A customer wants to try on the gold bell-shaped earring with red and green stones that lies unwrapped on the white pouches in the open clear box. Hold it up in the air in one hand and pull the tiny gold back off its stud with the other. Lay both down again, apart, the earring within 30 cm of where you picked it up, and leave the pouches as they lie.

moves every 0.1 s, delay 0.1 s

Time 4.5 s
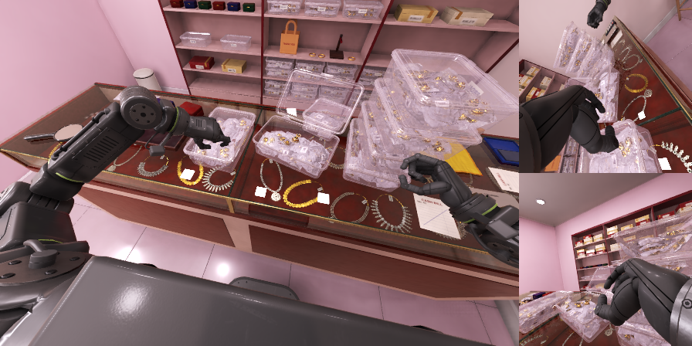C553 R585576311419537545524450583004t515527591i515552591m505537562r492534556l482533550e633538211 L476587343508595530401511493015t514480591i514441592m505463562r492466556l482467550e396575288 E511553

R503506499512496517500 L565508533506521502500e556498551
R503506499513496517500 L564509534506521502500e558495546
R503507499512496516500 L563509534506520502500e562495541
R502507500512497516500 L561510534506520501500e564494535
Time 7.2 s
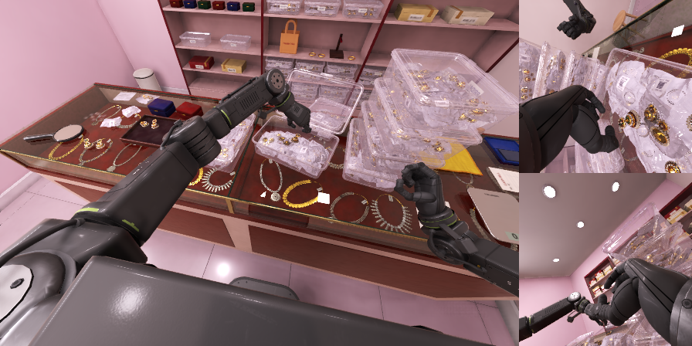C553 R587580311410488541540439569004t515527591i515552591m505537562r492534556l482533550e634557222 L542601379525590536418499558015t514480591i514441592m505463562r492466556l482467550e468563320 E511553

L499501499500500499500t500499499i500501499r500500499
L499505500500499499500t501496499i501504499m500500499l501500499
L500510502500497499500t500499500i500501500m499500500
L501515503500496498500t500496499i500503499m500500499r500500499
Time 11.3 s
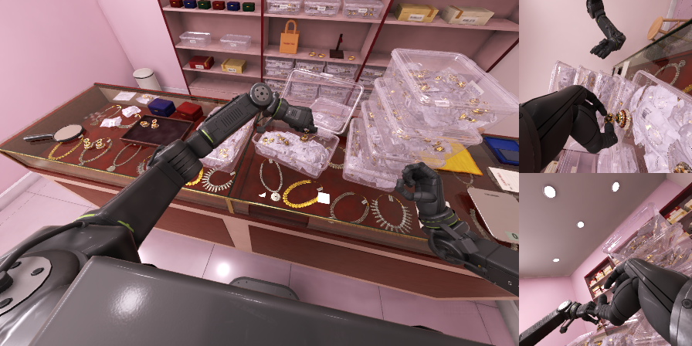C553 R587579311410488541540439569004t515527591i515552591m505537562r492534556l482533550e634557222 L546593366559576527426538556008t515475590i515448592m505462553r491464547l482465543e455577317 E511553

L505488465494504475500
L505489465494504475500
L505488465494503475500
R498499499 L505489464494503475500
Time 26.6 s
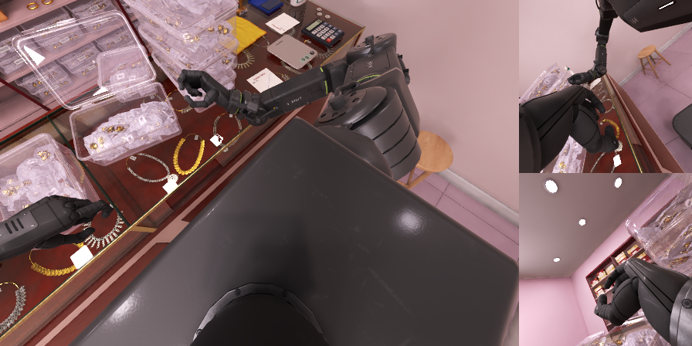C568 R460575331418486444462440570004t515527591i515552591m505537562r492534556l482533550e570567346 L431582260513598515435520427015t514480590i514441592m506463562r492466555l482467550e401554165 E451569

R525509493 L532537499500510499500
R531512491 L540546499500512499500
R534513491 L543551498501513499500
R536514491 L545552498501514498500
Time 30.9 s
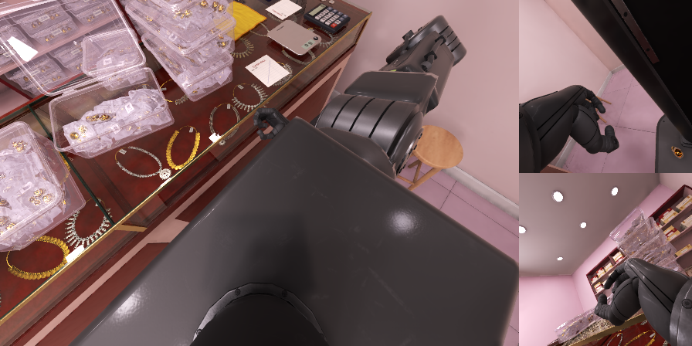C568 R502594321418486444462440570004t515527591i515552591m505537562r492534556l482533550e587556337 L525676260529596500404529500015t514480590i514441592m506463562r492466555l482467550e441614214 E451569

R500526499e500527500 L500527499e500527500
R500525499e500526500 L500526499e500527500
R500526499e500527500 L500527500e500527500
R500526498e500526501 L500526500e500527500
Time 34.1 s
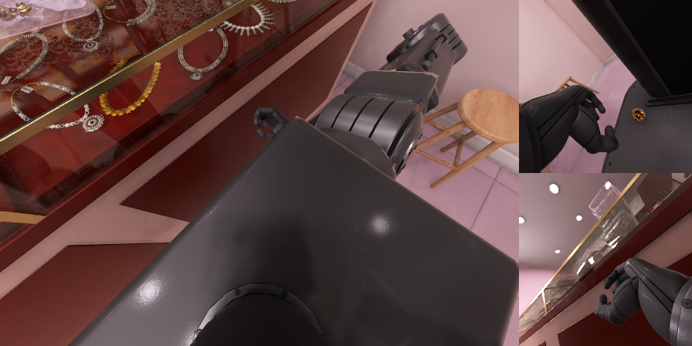C568 R502592321418486444462440571004t515527591i515552591m505537562r492534556l482533550e586555338 L525674260529596500404529500015t514480590i514441592m506463562r492466555l482467550e441614215 E451569

hold
hold
hold
L500500500
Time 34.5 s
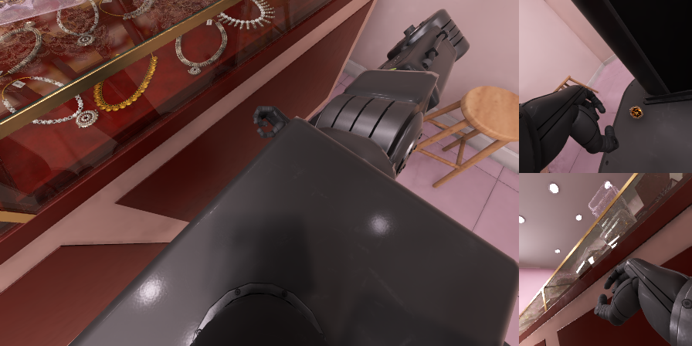C568 R502592321418486444462440570004t515527591i515552591m505537562r492534556l482533550e586554338 L525674260529596500404529500015t514480590i514441592m506463562r492466555l482467550e440614215 E451569

hold
R500502499499501500500t500494501i499506500 L496499499
R501504500497502499500t500493500i499507500 L489497497
R503509502492505498500t499494500 L477493493
R504513504488507496500t499497499 L464490489
R505517505484510495500 L453487486
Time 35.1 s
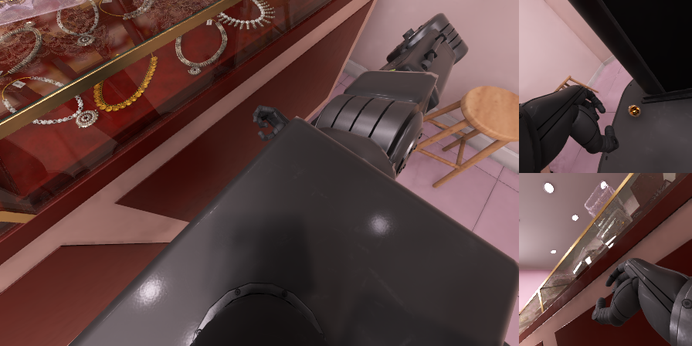C568 R503593322416484448464444574014t514521591i514558591m505537562r492534556l482533550e587555338 L521672259529596501404529500015t514480590i514441592m506463562r492466555l482467550e438613213 E451569

R506520506481511494500 L445485485
R506521506480512494500 L442484485
R506522506479512493500 L441483484
R506521506480512493500e508511488 L442483484
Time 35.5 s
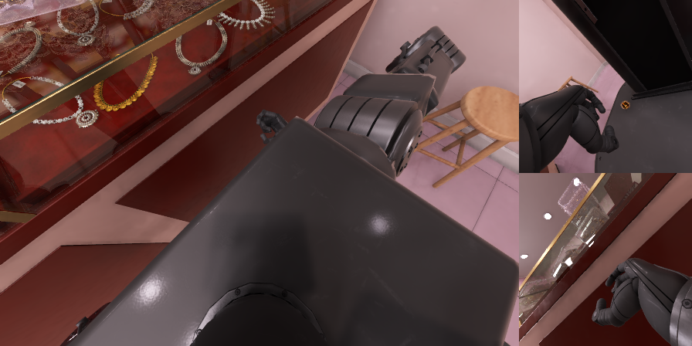C568 R504600324410480462471463588015t514520590i514558592m505537562r492534556l482533550e588559336 L504668255529596501404529500015t514480590i514441592m506463562r492466555l482467550e426608205 E451569

R506521506480512494500e510511486 L444484484
R507521506480513494500e511510485 L451486487
R507521507479513494500e510509485 L462490490
R506521507479513493500e510507485 L476494493
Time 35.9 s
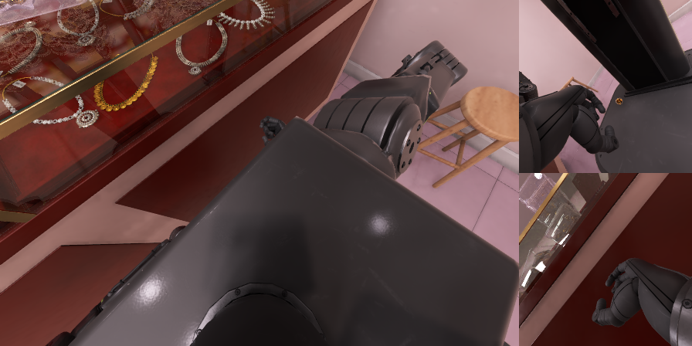C568 R506607327404480479482486597015t514520590i514558592m505537562r492534556l482533550e591562332 L486662250529596501404529500015t514480590i514441592m506463562r492466555l482467550e415600196 E451569

R506520506480512493500e509505487 L488497496
R506521505480512494500
R507521504480512494500
R508522501479513495500
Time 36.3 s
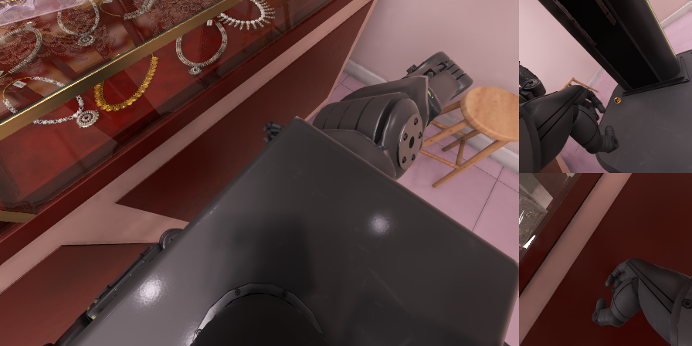C568 R508614330401484497495510599015t514520590i514558592m505537562r492534556l482533550e594565327 L482661249529596501404529500015t514480590i514441592m506463562r492466555l482467550e413597193 E451569

R510523497479513495500
R511525493479512495500
R512526491479512496500
R512526489479512496500
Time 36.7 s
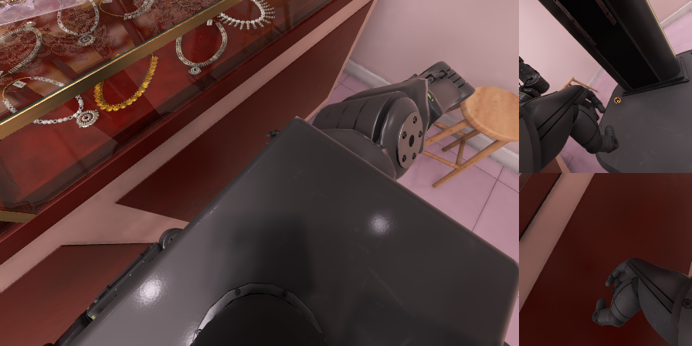C568 R511622330401491514510533594015t514520590i514558592m505537562r492534556l482533550e596567324 L482661249529596500404529500015t514480590i514441592m506463562r492466555l482467550e413597193 E451569

R512526489479512496500
R512526489479512496500
R512526490479512497500
R512526490479513497500
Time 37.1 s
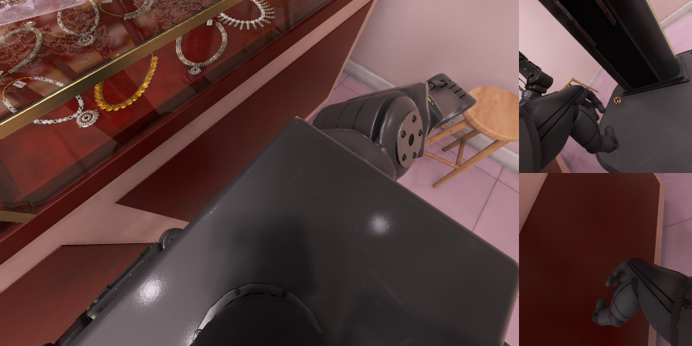C568 R515631327404500528524553581015t514520590i514558592m505537562r492534556l482533550e598570319 L482661249529596500404529500015t514480590i514441592m506463562r492466555l482467550e413597193 E451569

R512526490479512497500
R512526489478512496500e499505497
R512526490479512496500
R510521492483510497500
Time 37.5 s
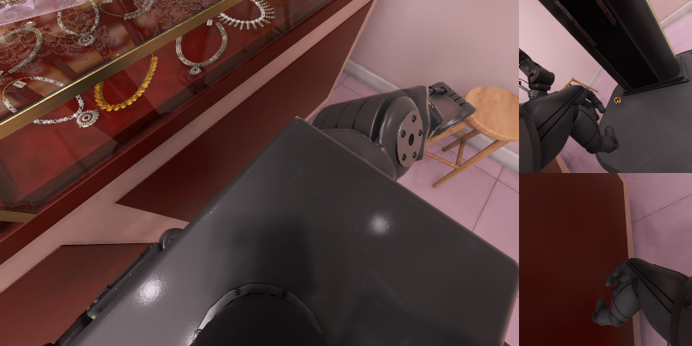C568 R519640325409512540536570562015t514520590i514558592m505537562r492534556l482533550e599572316 L482661249529596500404529500015t514480590i514441592m506463562r492466555l482467550e413597194 E451569

R506512495489506498500
hold
hold
hold
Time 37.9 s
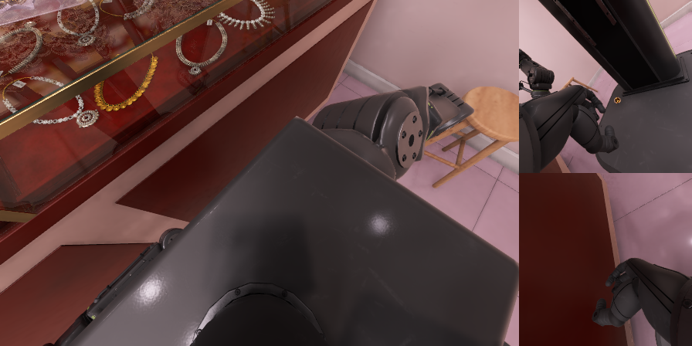C568 R522645323412519544541576550015t514520590i514558592m505537562r492534556l482533550e598573316 L482661249529596500404529500015t514480590i514441592m506463562r492466555l482467550e413597193 E451569

hold
hold
R500500500
R500500501 L499500500
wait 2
R500500500
hold
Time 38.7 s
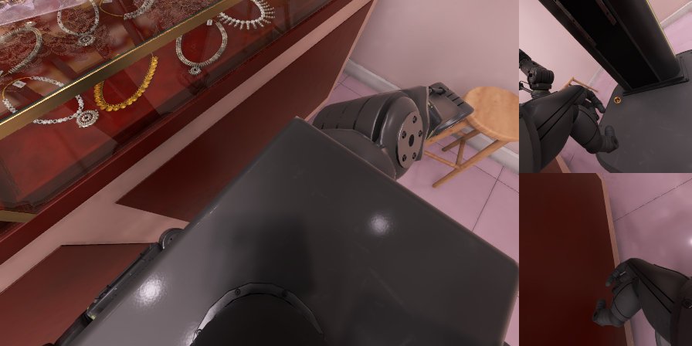C568 R522645324412519544542576550015t514520590i514558592m505537562r492534556l482533550e598572316 L482661249529596500404529500015t514480590i514441592m506463562r492466555l482467550e413597194 E451569

hold
R500501499499501500500
R503507495494504499500
R507514490488508498500
R510520484483511497500
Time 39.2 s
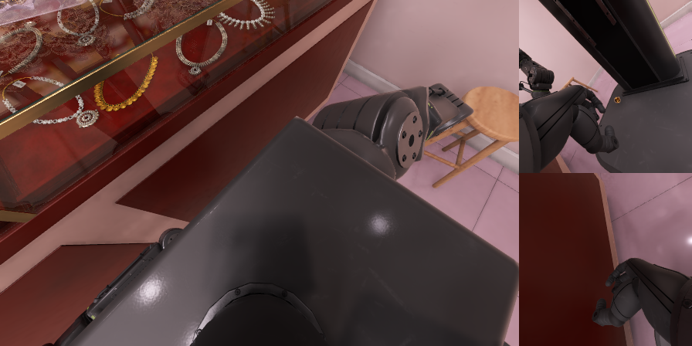C568 R522646323413521545543577547015t514520590i514558592m505537562r492534556l482533550e598573316 L482661249529596500404529500015t514480590i514441592m506463562r492466555l482467550e413597193 E451569

R510521479480513496500
R510521475480514495500
R509520472480514495500
R509519471480514495500
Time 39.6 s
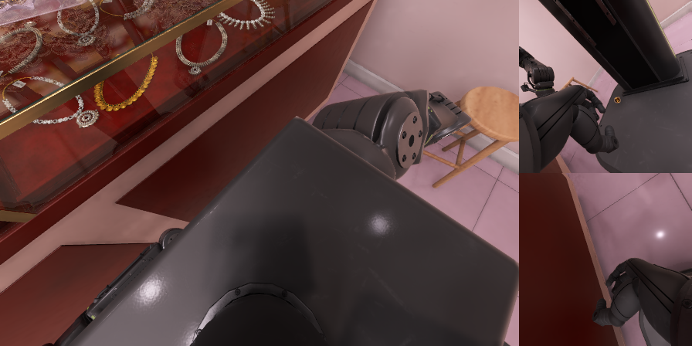C568 R526653317422535552552583523015t514520590i514558592m505537562r492534556l482533550e599575313 L482661249529596500404529500015t514480590i514441592m506463562r492466555l482467550e413597194 E451569

R509519470480514496500
R509518471480514496500
R509519471480514495500
R509519472480514495500
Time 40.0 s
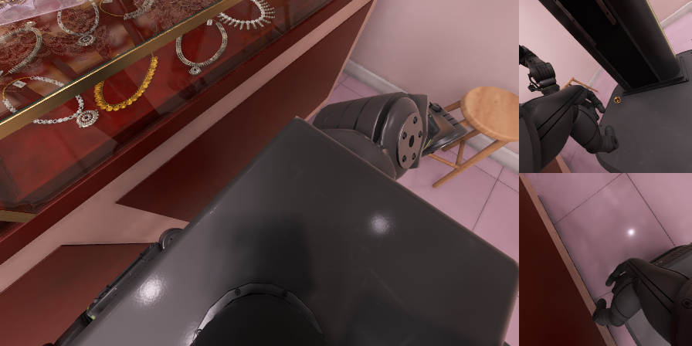C568 R529660307432550554557582495015t514520590i514558592m505537562r492534556l482533550e599579309 L482661249529596500404529500015t514480590i514441592m506463562r492466555l482467550e413597194 E451569

R509519472480514495500
R509519471480514496500
R509519471480514495500
R509518471480514495500
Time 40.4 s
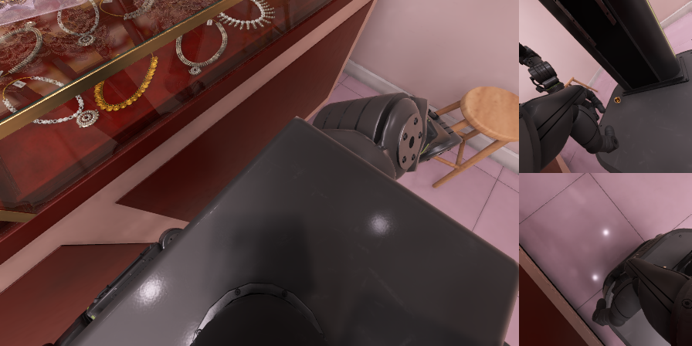C568 R532667298444565551558575468015t514520590i514558592m505537562r492534556l482533550e598582306 L482661249529596500404529500015t514480590i514441592m506463562r492466555l482467550e413597194 E451569

R509517470480514494500
R508516468481515493500
R507515466482515492500
R506513465482515491500
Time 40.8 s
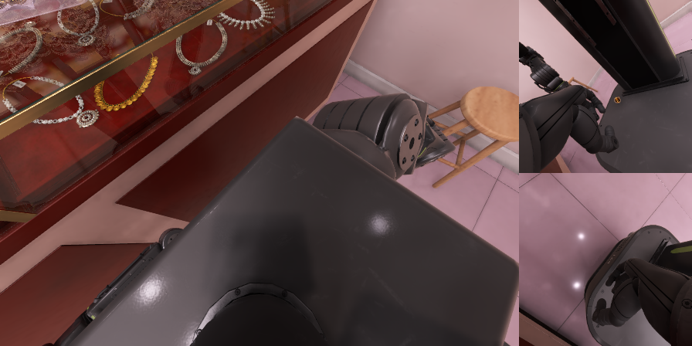C568 R536673288456579543555562444015t514520590i514558592m505537562r492534556l482533550e597585304 L482661249529596500404529500015t514480590i514441592m506463562r492466555l482467550e413597194 E451569

R505512464483515491500
R505512464483515490500
R505512463483515490500
R505512463483515490500e494514482
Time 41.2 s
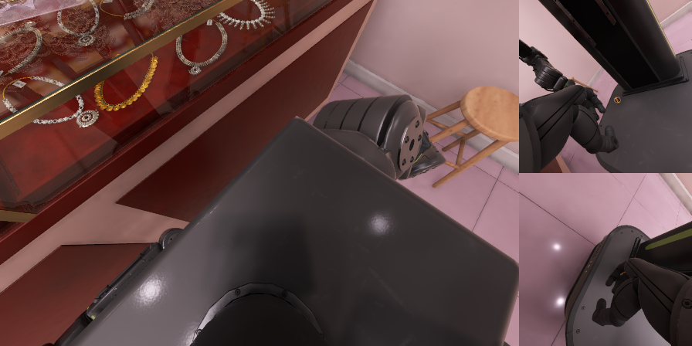C568 R538678276472590533550544425015t514520590i514558592m505537562r492534556l482533550e595589299 L482661249529596500404529500015t514480590i514441592m506463562r492466555l482467550e413597194 E451569

R505512464483515490500e494513482
R505512465483515490500
R504513468483515490500
R503514471483515491500
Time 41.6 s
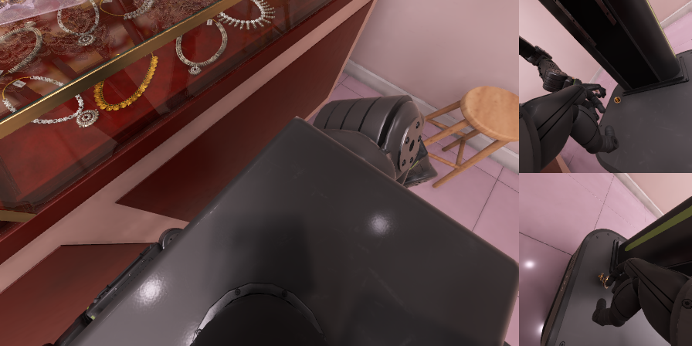C568 R540682264487597519539523411015t514520590i514558592m505537562r492534556l482533550e593594293 L482661249529596500404529500015t514480590i514441592m506463562r492466555l482467550e413597194 E451569

R501514476484514491500
R500512482487511493500
R500508487490508495500
R500505493
